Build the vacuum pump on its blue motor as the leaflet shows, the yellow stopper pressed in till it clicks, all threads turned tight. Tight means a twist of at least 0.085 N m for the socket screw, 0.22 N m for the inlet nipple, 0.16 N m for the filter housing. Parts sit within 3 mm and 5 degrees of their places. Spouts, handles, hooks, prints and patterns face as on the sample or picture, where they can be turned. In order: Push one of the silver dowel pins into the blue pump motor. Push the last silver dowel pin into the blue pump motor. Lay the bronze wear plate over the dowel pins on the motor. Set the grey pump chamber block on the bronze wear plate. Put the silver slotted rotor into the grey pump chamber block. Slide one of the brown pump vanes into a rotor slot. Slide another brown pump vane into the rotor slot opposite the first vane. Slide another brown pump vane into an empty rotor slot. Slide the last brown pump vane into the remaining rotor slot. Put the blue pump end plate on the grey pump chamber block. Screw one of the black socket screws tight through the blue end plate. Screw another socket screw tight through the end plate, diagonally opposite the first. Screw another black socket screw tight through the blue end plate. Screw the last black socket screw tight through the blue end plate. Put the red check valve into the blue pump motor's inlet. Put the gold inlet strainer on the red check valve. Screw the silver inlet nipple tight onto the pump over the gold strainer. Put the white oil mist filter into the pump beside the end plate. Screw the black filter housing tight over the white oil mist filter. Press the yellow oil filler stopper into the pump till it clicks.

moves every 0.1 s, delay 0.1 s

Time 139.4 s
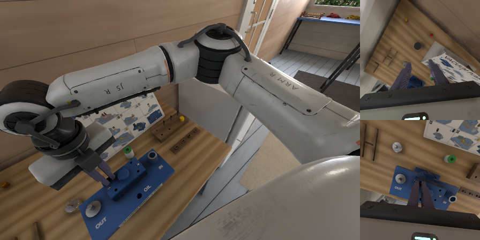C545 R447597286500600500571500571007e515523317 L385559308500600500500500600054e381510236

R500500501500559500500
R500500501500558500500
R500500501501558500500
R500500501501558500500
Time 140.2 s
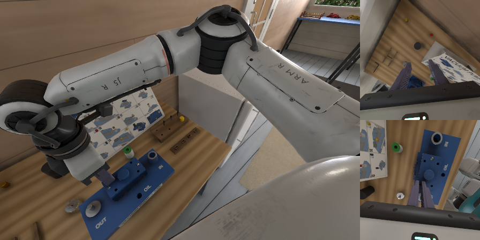C545 R447597286500600500569500427007e515517316 L385559308500600500500500600054e381510236

hold
hold
R500500501501499499510
hold
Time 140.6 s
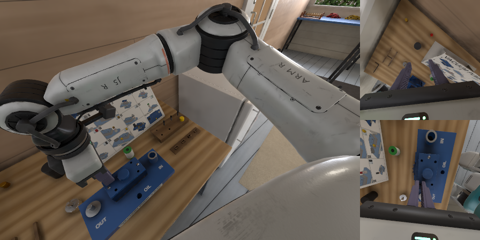C545 R447597286500600500567500426007e515517316 L385559308500600500500500600054e381510236

R500500501500500500500
R500500500
R500500499500496500500
R500500499500475500500
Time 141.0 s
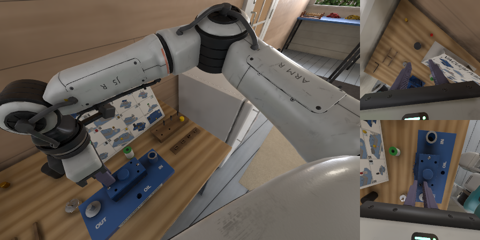C545 R447597286500600500569500427017e515517315 L385559308500600500500500600054e381510236

R500500499500453500500
R500501500500444500500
R500500500500442500500
R500500500500442500500
